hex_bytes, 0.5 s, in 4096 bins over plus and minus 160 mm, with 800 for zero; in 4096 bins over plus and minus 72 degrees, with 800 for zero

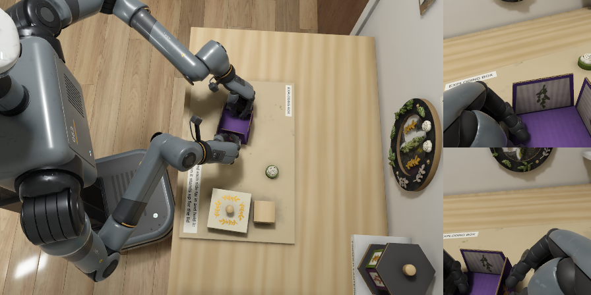R 35 1104 369, 13 78 62, 93 12 -35, 0, tips 17 36 124, 24 57 125, 6 44 75, -13 40 67. L 67 1155 471, -12 89 -43, -99 -13 0, 0, tips 17 -36 123, 24 -56 125, 6 -44 75, -13 -40 66. Base. Camera 1181, 1 96 29, 100 -1 0

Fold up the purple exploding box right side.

796844A33815842801FFF800800800800800800800800800800800800800800800800800800FEE800800800800800800800800800800800800800800800
